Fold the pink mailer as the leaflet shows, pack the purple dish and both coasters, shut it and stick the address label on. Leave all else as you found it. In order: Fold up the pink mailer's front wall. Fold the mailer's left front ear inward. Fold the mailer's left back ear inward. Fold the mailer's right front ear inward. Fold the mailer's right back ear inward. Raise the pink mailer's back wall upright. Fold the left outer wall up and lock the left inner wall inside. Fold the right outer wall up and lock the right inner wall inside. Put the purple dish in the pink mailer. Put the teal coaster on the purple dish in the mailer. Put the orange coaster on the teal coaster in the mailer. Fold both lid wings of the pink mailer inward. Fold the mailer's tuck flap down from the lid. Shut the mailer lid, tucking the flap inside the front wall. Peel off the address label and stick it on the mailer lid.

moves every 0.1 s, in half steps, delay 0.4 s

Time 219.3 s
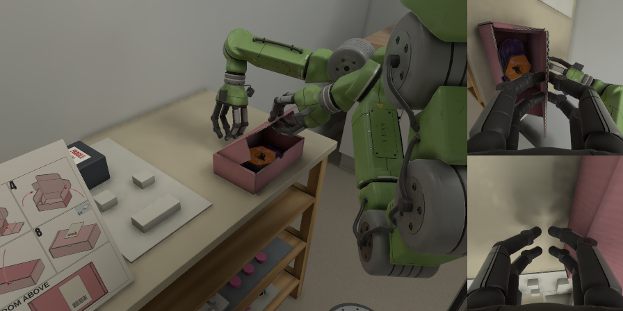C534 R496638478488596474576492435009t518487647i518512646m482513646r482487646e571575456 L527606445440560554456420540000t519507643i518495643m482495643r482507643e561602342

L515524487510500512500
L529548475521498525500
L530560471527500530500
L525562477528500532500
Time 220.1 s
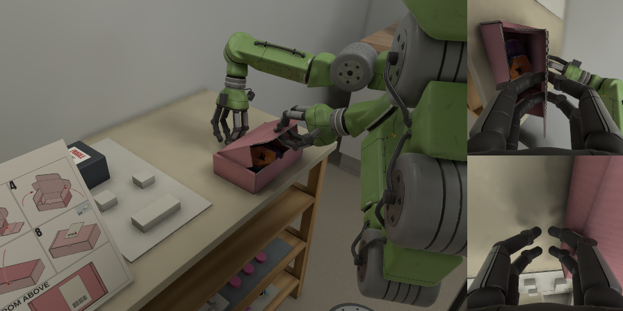C534 R497639476488596474576492435009t518487647i518512646m482513646r482487646e572576455 L531613441432543560468410529000t519507644i518495643m482495643r482507643e556604331

L486468515529500530500
L482468519528500532500
L481474520528500532500t500474483m500534475r500461469
Ri500503501 L477480522527500530500
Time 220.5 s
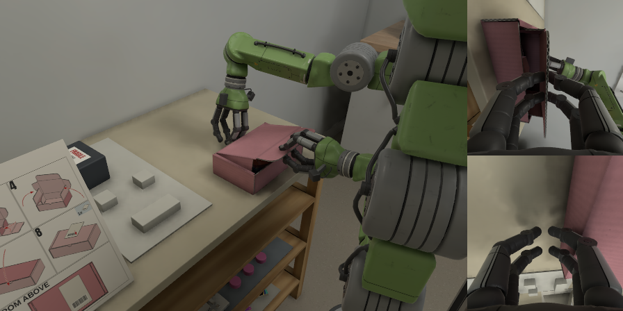C534 R497639476488596474576492435009t518487647i518512646m482513646r482487646e572576455 L534622439426513566491401509000t519507644i518495643m482495643r482507643e551607327

Ri500504501 L477490522524500527500
Ri500506502 L478500521521500522500
Ri500507502 L479508519516500518500
Ri500508502 L481512520513500515500
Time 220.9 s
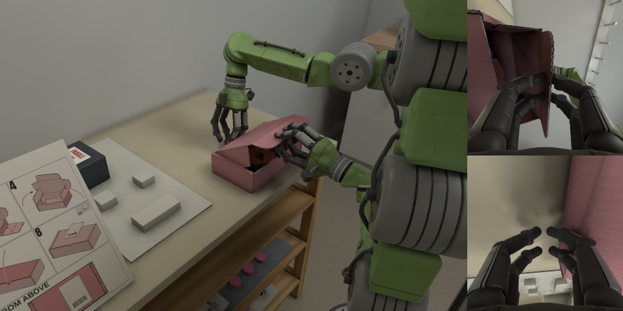C534 R496639476488596474576492435006t518487647i518510646m482513646r482487646e572576455 L530615442426483565513402488000t519508644i518495643m482495643r482508644e554611329

Ri500509502 L482516519509500511500i500535473m500533476
Ri500510503 L486518515
Ri500511503 L500512500496500493500
Ri500512503 L514502488484500482500t500480488i500529480m500528482r500469479
